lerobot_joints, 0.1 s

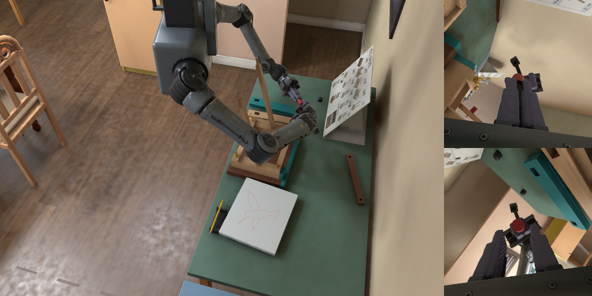R joints 58 26 -86 79 -25 23 -3, 507 91 176, -1 92 -39, -64 -30 -71, 34. L joints 45 54 -100 85 33 39 -4, 493 165 158, 42 -91 0, 35 16 92, 7. Torso joints 475. Base. Camera 264 -1306 1464, -7 65 -75, 100 8 -2
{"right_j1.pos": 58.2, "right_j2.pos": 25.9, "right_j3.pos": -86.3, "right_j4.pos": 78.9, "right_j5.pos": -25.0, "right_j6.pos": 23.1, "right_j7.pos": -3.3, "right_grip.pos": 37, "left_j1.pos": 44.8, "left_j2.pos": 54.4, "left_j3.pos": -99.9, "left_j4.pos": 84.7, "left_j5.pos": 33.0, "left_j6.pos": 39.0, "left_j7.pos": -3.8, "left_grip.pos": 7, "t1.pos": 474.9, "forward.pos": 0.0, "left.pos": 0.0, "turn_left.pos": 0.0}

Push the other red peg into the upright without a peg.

{"right_j1.pos": 58.0, "right_j2.pos": 24.8, "right_j3.pos": -86.4, "right_j4.pos": 78.0, "right_j5.pos": -24.9, "right_j6.pos": 22.9, "right_j7.pos": -3.4, "right_grip.pos": 37, "left_j1.pos": 44.9, "left_j2.pos": 54.5, "left_j3.pos": -99.9, "left_j4.pos": 84.8, "left_j5.pos": 33.0, "left_j6.pos": 39.0, "left_j7.pos": -3.8, "left_grip.pos": 0, "t1.pos": 474.9, "forward.pos": 0.0, "left.pos": -0.2, "turn_left.pos": 0.0}
